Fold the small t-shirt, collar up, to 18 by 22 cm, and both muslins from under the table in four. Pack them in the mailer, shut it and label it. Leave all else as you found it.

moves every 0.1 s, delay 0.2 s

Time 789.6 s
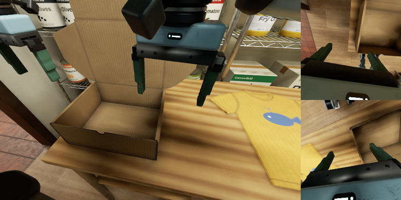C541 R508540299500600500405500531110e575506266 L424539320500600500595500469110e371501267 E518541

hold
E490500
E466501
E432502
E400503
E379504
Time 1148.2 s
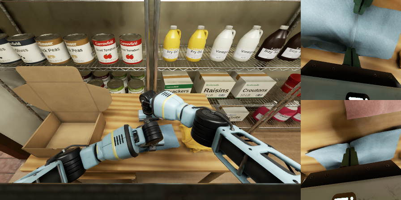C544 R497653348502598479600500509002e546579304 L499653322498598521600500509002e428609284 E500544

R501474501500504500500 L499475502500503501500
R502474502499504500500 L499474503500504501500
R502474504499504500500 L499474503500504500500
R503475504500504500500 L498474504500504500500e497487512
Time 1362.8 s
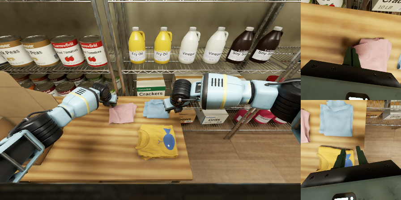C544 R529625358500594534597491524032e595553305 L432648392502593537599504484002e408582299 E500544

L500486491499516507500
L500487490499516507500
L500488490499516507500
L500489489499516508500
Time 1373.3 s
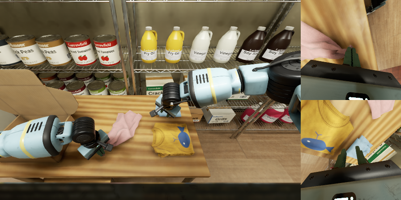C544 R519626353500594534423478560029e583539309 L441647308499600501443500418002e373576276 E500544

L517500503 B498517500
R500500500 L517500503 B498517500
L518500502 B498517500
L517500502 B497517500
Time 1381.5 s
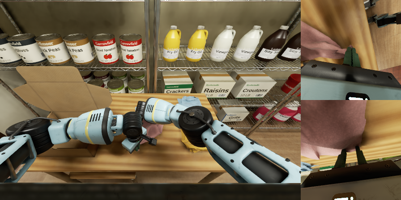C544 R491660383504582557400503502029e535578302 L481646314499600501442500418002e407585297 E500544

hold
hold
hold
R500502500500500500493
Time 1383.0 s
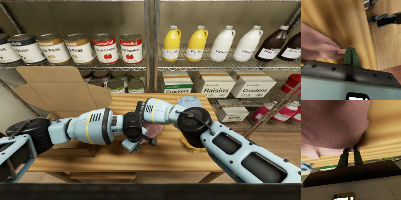C544 R491660383505582558400504502012e534578302 L481646314499600501442500418002e407585297 E500544

hold
R501503499500500500494
R501503499500500500494
hold
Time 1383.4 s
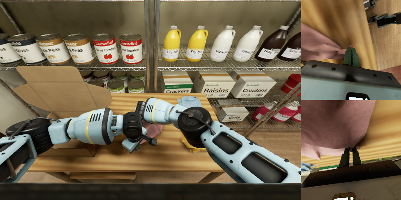C544 R491660383504582558400503502005e534578302 L481646314499600501442500418002e407585297 E500544

hold
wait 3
R501504500
hold
hold
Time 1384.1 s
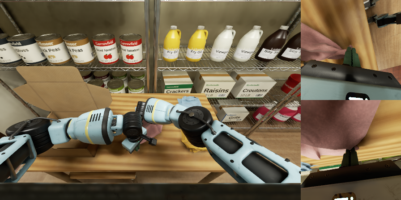C544 R491660383504581558400503502002e534578302 L481646314499600501442500418002e407585297 E500544

hold
R501503499
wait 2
R501504499
hold
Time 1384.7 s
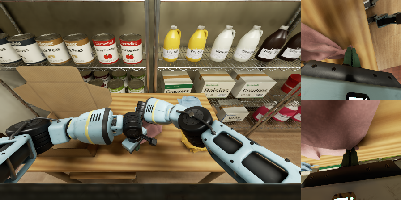C544 R491660383504581558400503502002e535578302 L481646314499600501442500418002e407585297 E500544

hold
hold
R501503499
hold
R501504500
hold
R501503499
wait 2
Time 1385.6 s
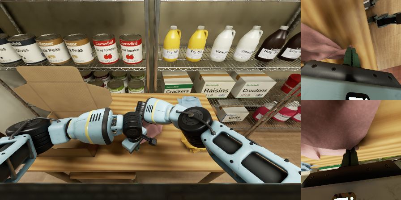C544 R491660383504581558400503502002e534578302 L481646314499600501442500418002e407585297 E500544

R501504499
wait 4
R501503499
hold
hold
R501504499
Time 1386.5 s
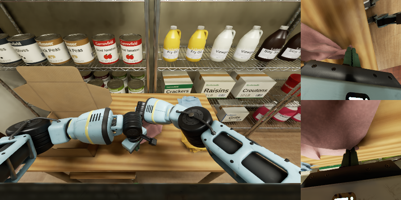C544 R491659383504581558400503502002e535578302 L481646314499600501442500418002e407585297 E500544

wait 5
R501503499
hold
R501504500
hold
hold
R501503499
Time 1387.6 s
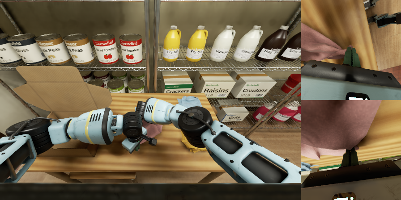C544 R490660383504581558400503502002e534578302 L481646314499600501442500418002e407585297 E500544

hold
R501504500
hold
hold
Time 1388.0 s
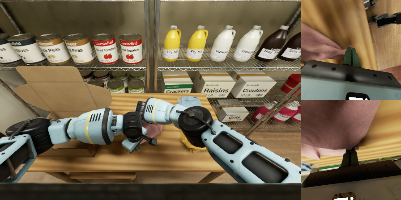C544 R490660383504581558400503502002e534578302 L481646314499600501442500418002e407585297 E500544

R501503499
hold
hold
hold
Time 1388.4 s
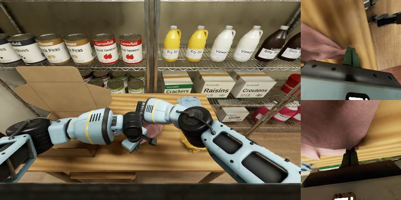C544 R491659383504581558400503502002e535578302 L481646314499600501442500418002e407585297 E500544

hold
R501502499
R501501499
R501500500
hold
R501499500
hold
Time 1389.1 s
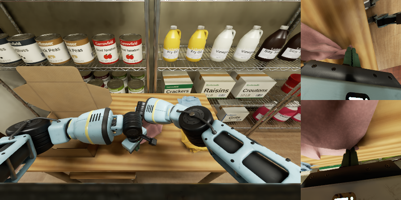C544 R491659383504582558400503502002e535577302 L481646314499600501442500418002e407585297 E500544

hold
hold
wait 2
R501495498499502501500 L499497500500499500500
R502488496499503502500 L499493500501498500500
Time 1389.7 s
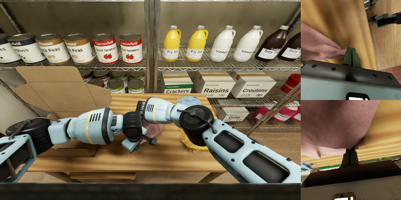C544 R491659383504582558400503502002e535577303 L481646314499600501442500418002e407585297 E500544

R504479495499505503500 L499488501501496500500
R506475492498506504500 L498485502501495500500
R507473492497507505500 L497483502502494499500
R508474491497507506500 L496482501502494499500
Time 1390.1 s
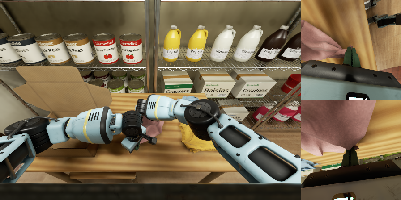C544 R492652381504583556400500508002e543569307 L481643314499600502446501416002e406583298 E500544

R509475491497508506500 L496482502502495500500
R511476491497509506500 L496482502502495500500
R512476490497510507500 L496482502502495499500
R514477490498510507500 L495481502502495499500
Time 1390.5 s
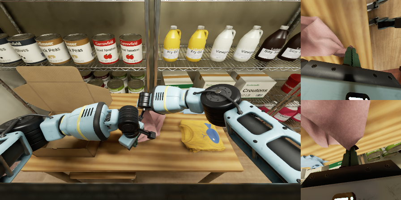C544 R496641378503585552402492519002e553559311 L479635315500600505453505412002e403580298 E500544

R515477490498510506500 L495480503502495499500
R516478489497509506500 L495481503502495499500
R515477489497509507500 L495481503503495499500
R515477489497510507500 L494481503503495499500
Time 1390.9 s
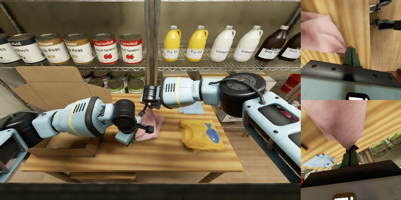C544 R502631373502587549407484534002e564552312 L477626316501600509460508409002e401577298 E500544

R515478488497510506500 L494481503502495499500
R514478488497510506500 L495481503502495499500
R514478487498510506500 L495481503502495499500
R513478486498510506500 L495481503503495499500
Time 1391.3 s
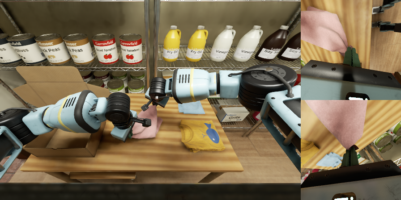C544 R508621368501589546415476547002e575546311 L474618318502599513467513406002e398574298 E500544

R513479486497511506500 L495481503503496499500
R512479485497511507500 L495481502502496499500
R512479483498511507500 L495481503502496499500
R511479483498511506500 L495480504503496498500
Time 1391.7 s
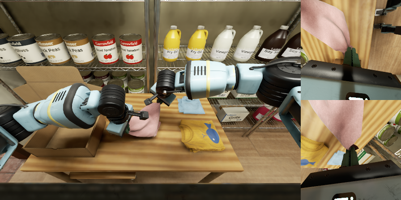C544 R514612362499591543426471561002e584541309 L472610319503599517473517405002e396570298 E500544

R511479482497512506500 L495481503503496498500
R511479482497512506500 L494481503502496498500e494487500
R510480481497511506500 L495481503502496499500e493481501
R510479481498511506500 L495481503502496499500e493477500
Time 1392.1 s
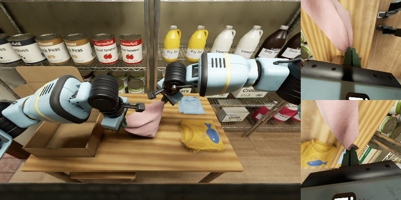C544 R519602355497592540441466573002e592537306 L470601320504598521480521404002e394565298 E500544

R509479481498511507500 L496481503503496498500e494481499
R508480481497511507500 L496481502503496498500
R508481480497511505500 L496481503502496499500
R507479481498511505500e511487491 L496480504502496499500
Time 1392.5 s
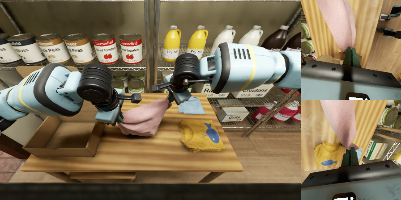C544 R523593347494592538457463583002e600533302 L468593321505597525486525404002e391558298 E500544

R506480480498511505500 L497480503502497498500e496483499
R506480479498511505500 L497480502502497498500e494478498
R506480479498510504500 L497480503503496498500e496481498
R506481479498510504500 L497481503503496499500e498487499
